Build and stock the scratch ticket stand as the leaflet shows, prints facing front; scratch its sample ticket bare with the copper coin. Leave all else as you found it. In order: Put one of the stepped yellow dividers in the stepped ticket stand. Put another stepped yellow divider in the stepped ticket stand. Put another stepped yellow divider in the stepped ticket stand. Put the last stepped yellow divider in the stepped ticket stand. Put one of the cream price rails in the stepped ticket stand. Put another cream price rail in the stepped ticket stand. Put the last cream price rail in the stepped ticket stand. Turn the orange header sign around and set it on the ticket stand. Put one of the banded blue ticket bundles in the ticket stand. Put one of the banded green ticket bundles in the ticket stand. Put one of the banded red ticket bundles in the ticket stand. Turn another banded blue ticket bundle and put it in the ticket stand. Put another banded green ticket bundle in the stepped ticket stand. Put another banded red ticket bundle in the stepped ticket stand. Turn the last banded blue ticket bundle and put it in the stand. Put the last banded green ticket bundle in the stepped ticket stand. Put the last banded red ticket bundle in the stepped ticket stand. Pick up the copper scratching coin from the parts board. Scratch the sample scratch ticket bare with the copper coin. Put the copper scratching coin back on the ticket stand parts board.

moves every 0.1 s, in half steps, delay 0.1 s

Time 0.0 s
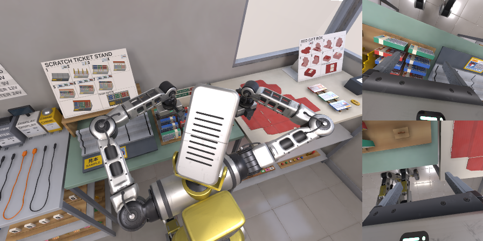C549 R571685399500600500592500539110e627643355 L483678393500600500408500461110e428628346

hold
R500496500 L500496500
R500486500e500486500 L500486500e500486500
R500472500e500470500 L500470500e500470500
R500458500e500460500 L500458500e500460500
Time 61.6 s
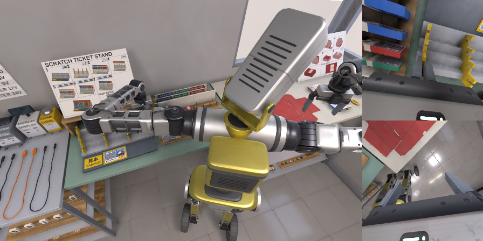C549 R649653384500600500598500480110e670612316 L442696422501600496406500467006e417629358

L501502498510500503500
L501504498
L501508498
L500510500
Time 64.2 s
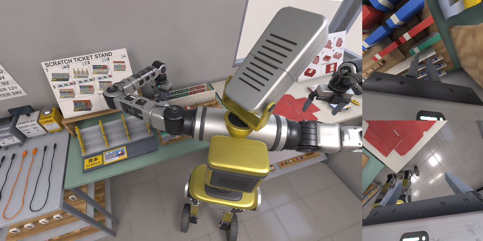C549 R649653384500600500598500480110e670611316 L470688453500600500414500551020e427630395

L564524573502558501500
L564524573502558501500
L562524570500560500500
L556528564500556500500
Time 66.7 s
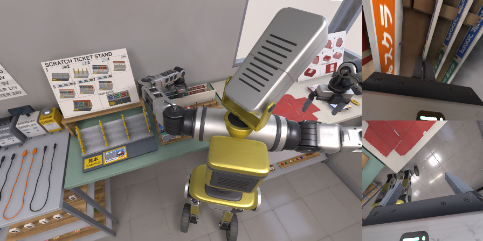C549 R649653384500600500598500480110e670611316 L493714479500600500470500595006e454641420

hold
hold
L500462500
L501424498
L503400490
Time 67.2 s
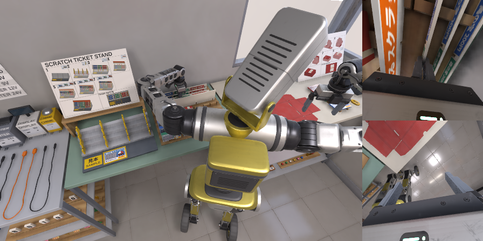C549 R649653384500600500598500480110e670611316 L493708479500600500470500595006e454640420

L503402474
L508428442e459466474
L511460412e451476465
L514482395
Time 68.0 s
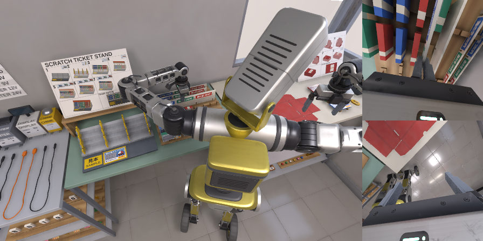C549 R649653384500600500598500480110e670612316 L497689446500600501470499595006e437631408

L501502390
L475502398
L445504411500500500500
L420506431502498501500
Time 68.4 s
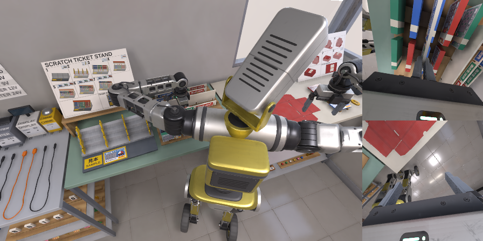C549 R649653384500600500598500480110e670612316 L494689424500600501470499595006e429631398

L401504451503498502500
L395504463503498502500
L393504466503500502500e475492359
L394504467503500502500e490494361
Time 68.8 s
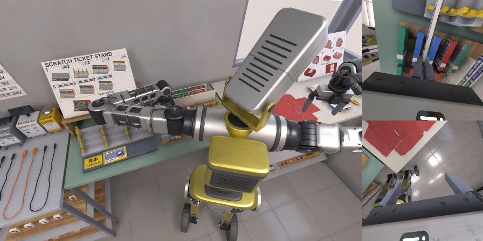C549 R649653384500600500598500480110e670612316 L473690413499600504469496595006e418629370

L394504467505498503500e505496367
L393504466505498503500e516496375
L393504466503498502500
L392504468503498502500
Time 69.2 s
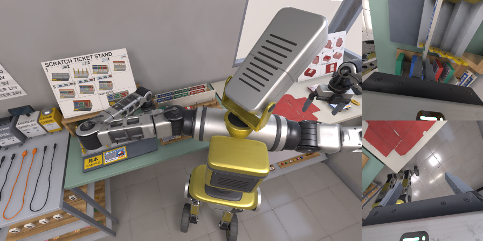C549 R649653384500600500598500480110e670611316 L450691406498600507468492594006e418629341

L392504468503500502500e529498425
L394502467505500503500
L394502467505498503500
L393504466e520500461
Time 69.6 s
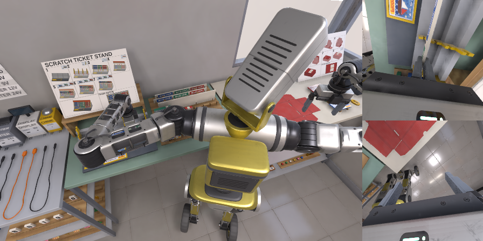C549 R649653384500600500598500480110e670612316 L427692399497599511468489594006e425628323

L396506468503500502500e515506474
L407508473505500503500e511508481
L424512475e506508490
L452526484
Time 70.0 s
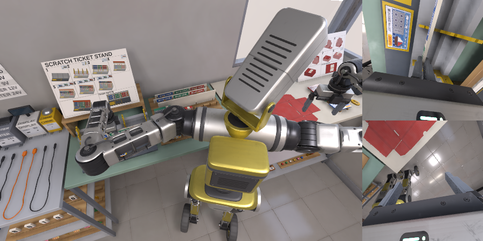C549 R649653384500600500598500480110e670612316 L403694392496599514467486593006e428629317

L474534492
L491524500
hold
hold
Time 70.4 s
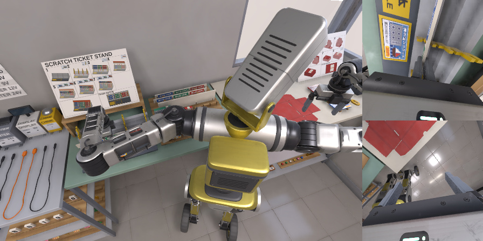C549 R649653384500600500598500480110e670612316 L400699391495599514467486593006e428630317

hold
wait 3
L500504500502498501500
L500510500
L501516498
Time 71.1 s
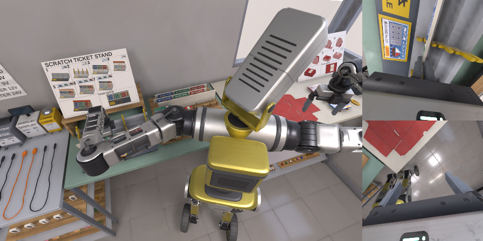C549 R649653384500600500598500480110e670612316 L400700391495599514467485593006e428630317

L500518500
L500512500
L500504500
hold
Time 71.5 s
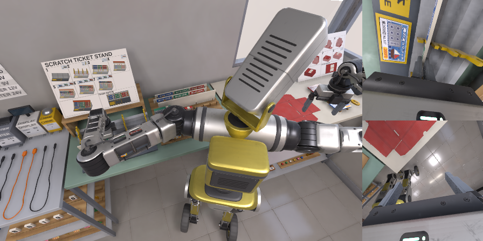C549 R649653384500600500598500480110e670612316 L400703391495599514466485593006e428631317

hold
L500508500
L500514500
L500514500
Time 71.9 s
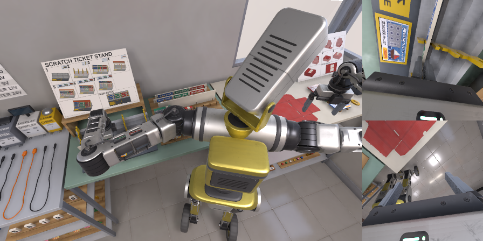C549 R649653384500600500598500480110e670612316 L400704391495599514466485593006e428631318

L500510500
L502506497
L501506494
L502508492497500498500
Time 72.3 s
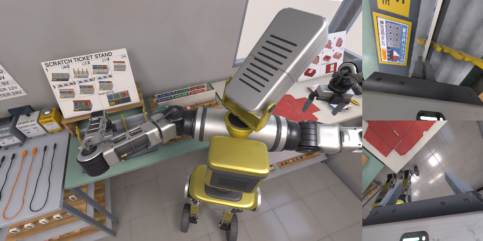C549 R649653384500600500598500480110e670612316 L400705391495599515466484593006e427631318

L502508492493500496500
L501508494485500494500
L501504498479498493500
L500506500482498495500e484500532
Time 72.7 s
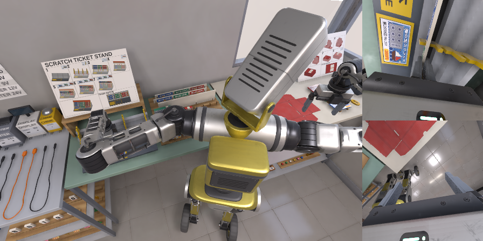C549 R649653384500600500598500480110e670612316 L401707390498600508467492594006e426630320

L499506502490500497500
L499504502497500498500
hold
hold
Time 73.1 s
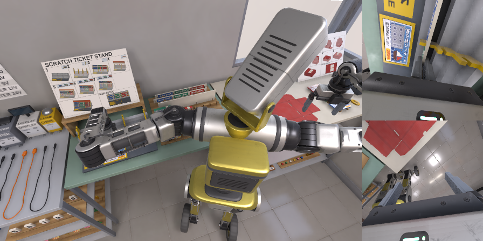C549 R649653384500600500598500480110e670612316 L400708390500600501466500594006e424631325

hold
L500506500
L500514500500500500512
L500512500
hold
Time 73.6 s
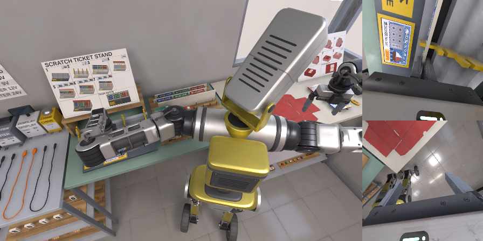C549 R649653384500600500598500480110e670612316 L401710390500600501466500594018e423631325

hold
L500494500
L503464502
L511436504
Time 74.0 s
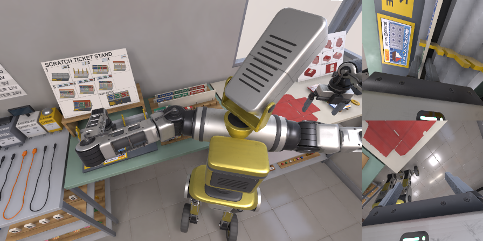C549 R649653384500600500598500480110e670612316 L401709390500600501466499594018e423631325

L542436515e505488491
L575452526e501494498
L594470533e496496511
L599480536e490496522
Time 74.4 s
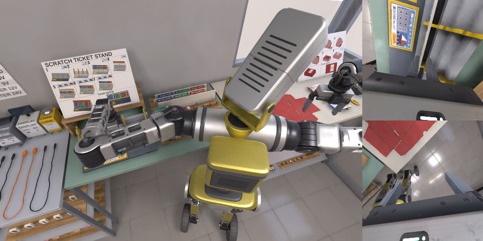C549 R649653384500600500598500480110e670612316 L412696394500600501466499594018e424628323

L599484536e487500532
L602484535e484502539
L602486535500502500500e481504549
L599486536e479506564
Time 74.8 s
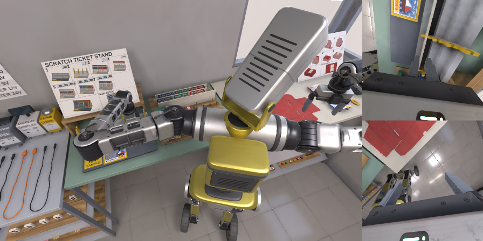C549 R649653384500600500598500480110e670612316 L437692403499600501467499594018e421628333

L599486536
L601486537
L597486544499502497500
L589486553
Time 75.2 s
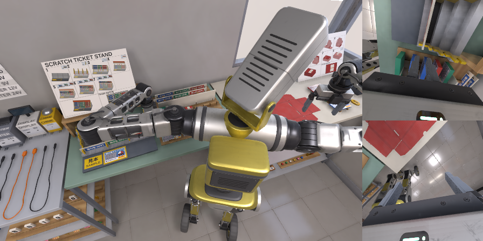C549 R649653384500600500598500480110e670611316 L456689410499600501467499595018e417628346

L578490570
L564494585
L548498594
L536500599
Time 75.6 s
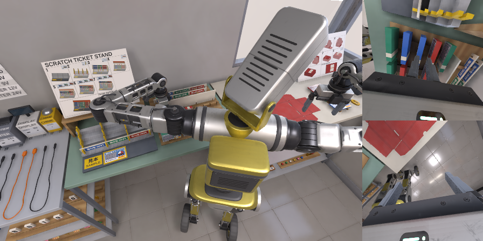C549 R649653384500600500598500480110e670611316 L471687426500600500468500595018e418629373

L529500602
L527498605503502499500
L527500605e547500582
L527500605e554496579
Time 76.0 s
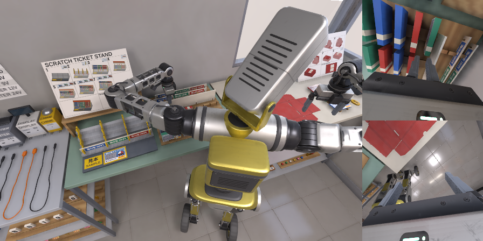C549 R649653384500600500598500480110e670611316 L478687448500600500468500595018e427631394

L527500605e559496575
L527500605502500501503
L526500604
L525506602
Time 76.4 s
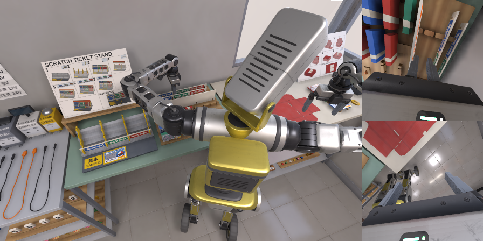C549 R649653384500600500598500480110e670612316 L485687471500600500468500595021e440630411

L521530588
L517556572502502501500
L506568542
L498564515
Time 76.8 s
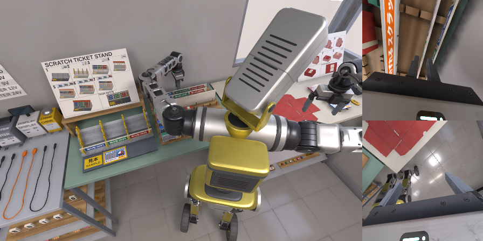C549 R649653384500600500598500480110e670612316 L490695488500600499469501595021e457634423

L495540501
L496514500
hold
hold
hold
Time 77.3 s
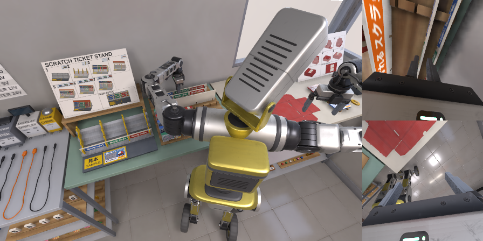C549 R649653384500600500598500480110e670612316 L490702488500600500469500595021e460638423

hold
L497526501
L497552501e510514503
L500556500e511518501
L502542501
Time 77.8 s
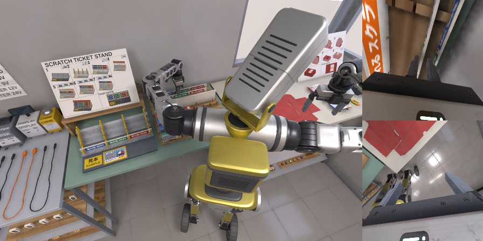C549 R649653384500600500598500480110e670612316 L489708488500600500469500595021e460640424

L500524500
hold
hold
L500500500500500500479
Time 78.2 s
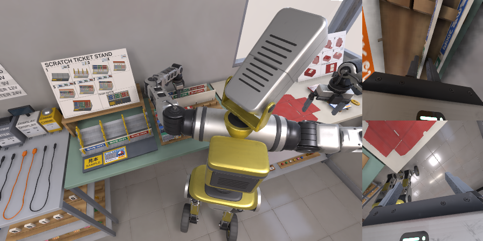C549 R649653384500600500598500480110e670612316 L489714489500600500469500595021e462642424

hold
hold
L500500500
hold
hold
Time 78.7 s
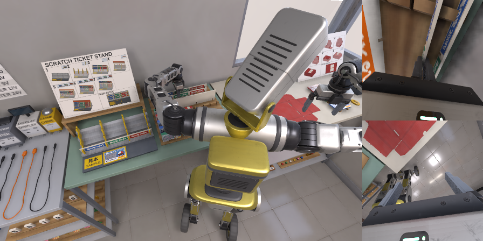C549 R649653384500600500598500480110e670612316 L489714489500600500469500595006e462642424

L500464500
L500424500
L502398501501500498500
L501392498
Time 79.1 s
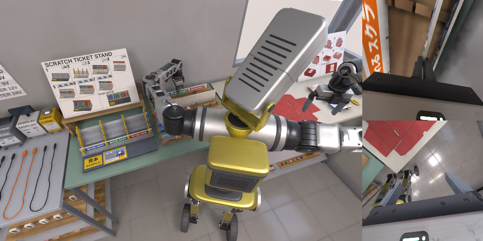C549 R649653384500600500598500480110e670612316 L489700489500600501469499595006e459637423

L499390490e482450495
Re499496502 L497398473e473450487
L493428440
L490462409
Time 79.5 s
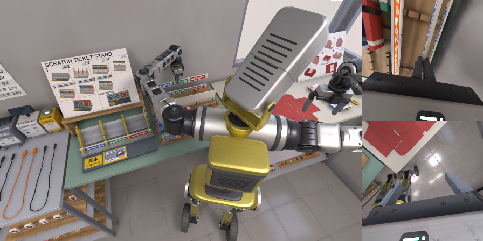C549 R649653384500600500598500480110e670611316 L489681484500600501469499595006e455629422

L487484394
L487496389
L488500387
L488502387
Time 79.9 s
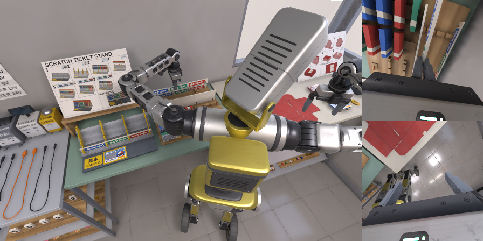C549 R649653384500600500598500480110e670611316 L486677462500600502469498595006e439628410

L483502389
L471504394
L452506403
L433508416500500500500
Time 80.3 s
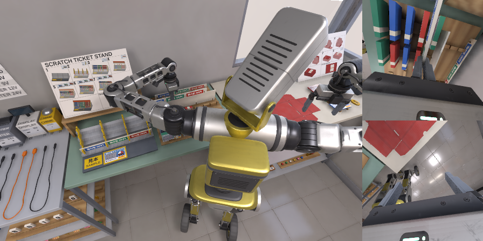C549 R649653384500600500598500480110e670611316 L479678436500600502469499595006e424629389

L414510433503498502500
L403512447503498502500e469504381
Re500502500 L397512455503500502500e481510381
L398512458503500502500
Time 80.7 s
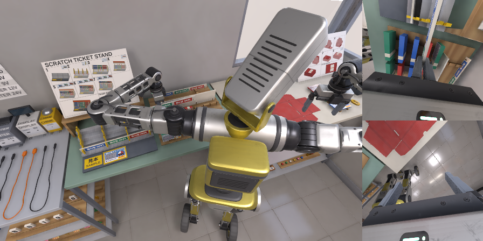C549 R649653384500600500598500480110e670612316 L462680424499600504469496595006e418629369

L399510456505498503500
L397512455505498503500
L398510458505498503500e516508408
L398510458503498502500e519510419
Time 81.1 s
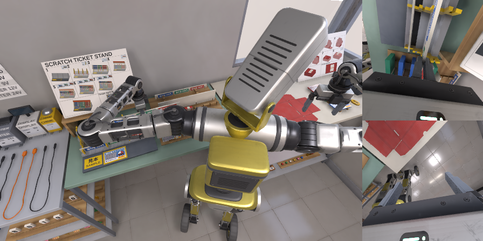C549 R649653384500600500598500480110e670612316 L437683414498600508468492594006e419631340

L398512458503500502500e520504429
L399512456505500503500e522504441
L399510456505498503500e522510446
L400510457505498503500
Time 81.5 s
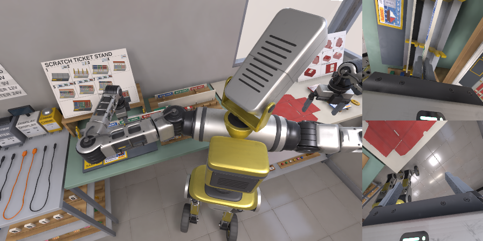C549 R649653384500600500598500480110e670612316 L417685406497599511468488594005e422632329

L411514463503498502500
L427518470503498502500
L454530480
L476536489
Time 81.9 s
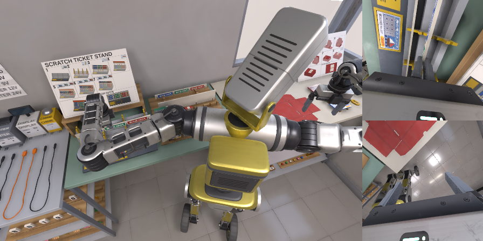C549 R649653384500600500598500480110e670611316 L399690398496599514467485593005e425633322

L492524498
hold
L502500501
hold
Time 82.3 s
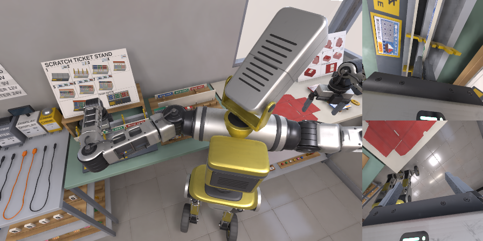C549 R649653384500600500598500480110e670611316 L398693398495599514467485593005e425634322

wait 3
L500504500
L501508498502502501500
L500514500e502508497
L500518500500500500500e501510498
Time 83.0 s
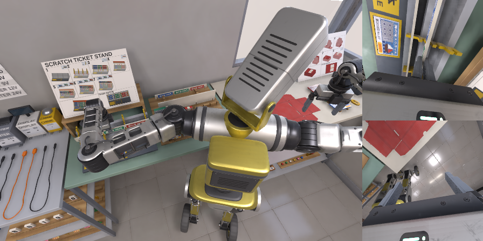C549 R649653384500600500598500480110e670612316 L398695397495599515467484593005e425634322

L500512500
hold
hold
L500508500
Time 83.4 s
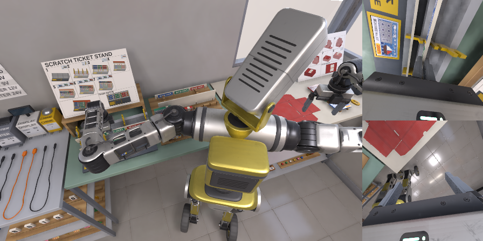C549 R649653384500600500598500480110e670612316 L398697397495599515467485593005e425635322

L500516500
L500514500
L501512498
L502514497
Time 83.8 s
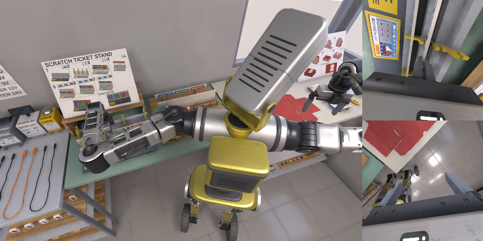C549 R649653384500600500598500480110e670612316 L398698397496599515467484593005e425636322

L501514494
L502516492494500499500
L503516490490500497500
L502516492482500495500
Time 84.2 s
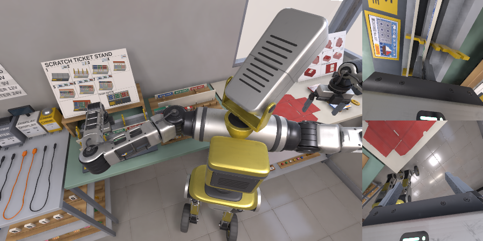C549 R649653384500600500598500480110e670612316 L398698397495599515467484593005e425635322

L503518495477500492500
L500518500481500494500
L499508502489500496500
hold
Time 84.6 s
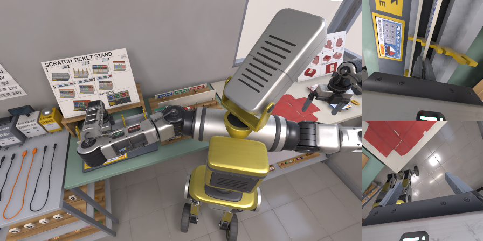C549 R649653384500600500598500480110e670612316 L398701396500600503467498594005e422634328

hold
hold
L500506500
L502514501500500500513
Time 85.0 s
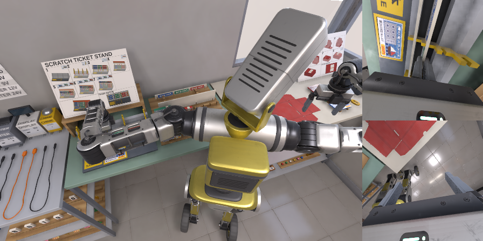C549 R649653384500600500598500480110e670612316 L398702396500600501467500594005e422633329

L500512500
hold
hold
L502492501
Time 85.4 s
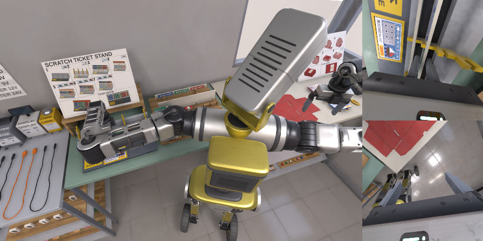C549 R649653384500600500598500480110e670612316 L398704396501600500467500594018e422634330

L502464501e502502497
L505436503
L534432513
L568444523
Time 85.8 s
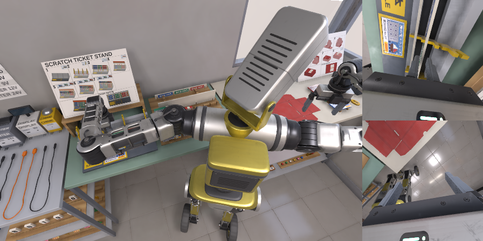C549 R649653384500600500598500480110e670611316 L399694397500600501467499594018e422633329

L588468532
L598490535500502500500e493504521
L601500537
L601500537
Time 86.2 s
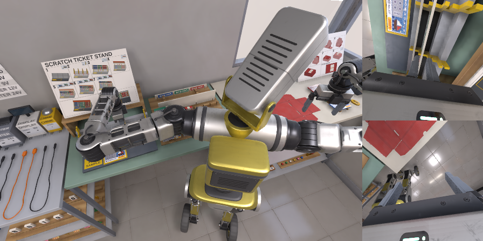C549 R649653384500600500598500480110e670611316 L419689404500600501468499595018e421632331

L602500535
L604500536e485502558
L601500537500502500500e486504573
L600500539
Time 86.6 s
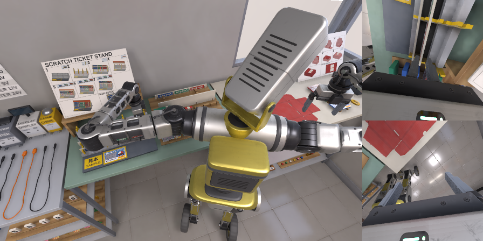C549 R649653384500600500598500480110e670612316 L441688412500600501468499595018e418631341

L600502543
L596504550499500497500
L582504565
L567506580501502498500
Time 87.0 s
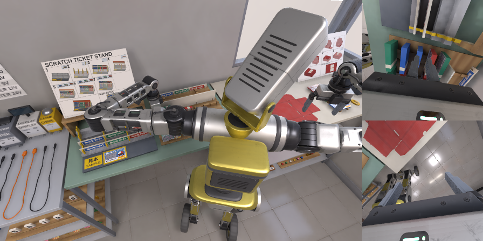C549 R649653384500600500598500480110e670612316 L462689422500600500469500595018e417631362

L551508592
L539510598
L534510602500500500500e541496597
L530508605e547496591
